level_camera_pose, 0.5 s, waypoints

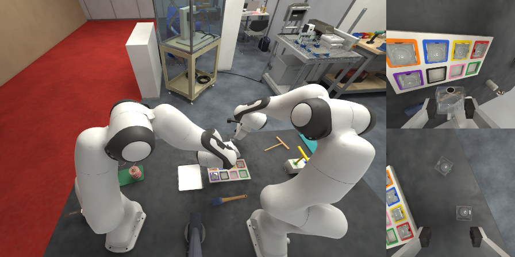R 296 802 644, -37 93 -6, 31 18 93, 56. L 189 799 409, 41 90 -14, 90 -39 19, 39. Camera 1730, 0 76 65, 100 0 0
R574700411463593494531518593056 L547700352541590486590461519039

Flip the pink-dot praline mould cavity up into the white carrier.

R575716415496600499530502595056 L549715346511599493599490511029
